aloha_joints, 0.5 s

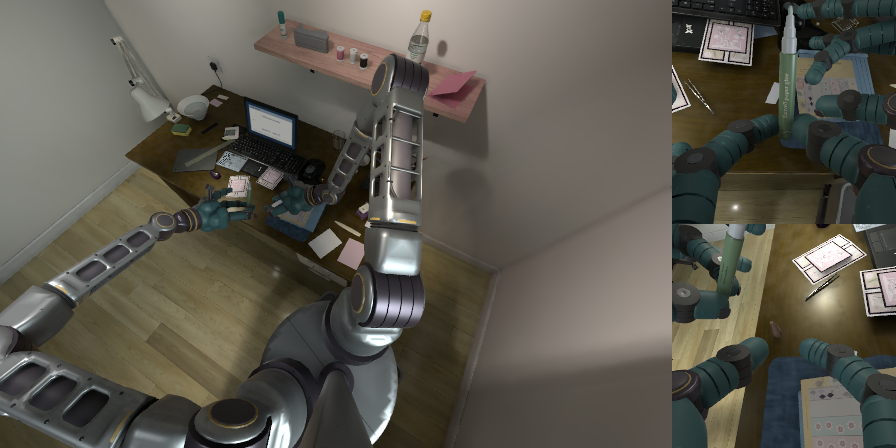R joints 40 50 7 124 122 40 -92, 676 -236 134, 69 47 -56, 39 -88 -25, 34, tips 0 -32 232, 37 164 207, 0 30 234, -37 164 207. L joints 35 75 47 97 -36 22 39, 719 -131 167, 11 -78 -62, -93 -30 21, 9, tips 0 22 231, 37 -124 232, 0 -15 234, -37 -124 232. Torso joints 183. Camera 25 -45 1115, 34 -31 -89, -66 -75 0
[0.603, 1.305, 0.821, 1.692, -0.629, 0.389, 0.680, 0.04, 0.000, 0.022, 0.231, 0.037, -0.124, 0.232, 0.000, -0.015, 0.234, -0.037, -0.124, 0.232, 0.695, 0.881, 0.115, 2.158, 2.130, 0.690, -1.608, 0.17, 0.000, -0.032, 0.232, 0.037, 0.164, 0.207, 0.000, 0.030, 0.234, -0.037, 0.164, 0.207, 0.183]

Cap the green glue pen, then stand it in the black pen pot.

[0.742, 1.475, 0.961, 1.566, -0.677, 0.507, 0.384, 0.00, 0.000, -0.005, 0.218, 0.037, -0.124, 0.232, 0.000, 0.025, 0.211, -0.037, -0.124, 0.232, 0.312, 0.985, -0.043, 2.152, 2.717, 0.746, -2.084, 0.17, 0.000, -0.033, 0.231, 0.037, 0.164, 0.207, 0.000, 0.029, 0.234, -0.037, 0.164, 0.207, 0.184]
